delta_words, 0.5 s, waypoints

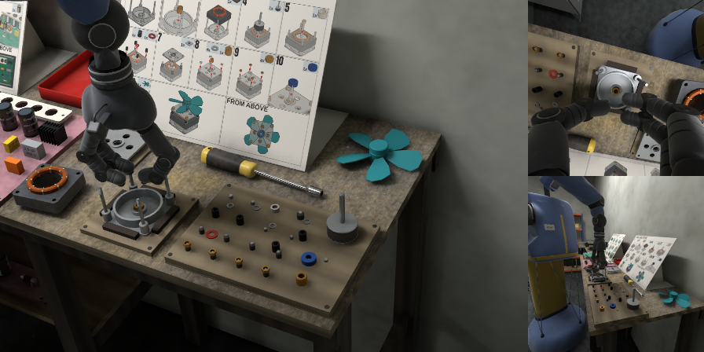R -254 706 914, 0 100 0, -95 0 30, 15, tips 0 -20 159, 15 18 160, -15 18 160. Camera 766, -5 62 79, 100 7 0

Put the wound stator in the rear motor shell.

R left 34 up 28 away 13 cw 1 open 32t500483502i500521506m500521506
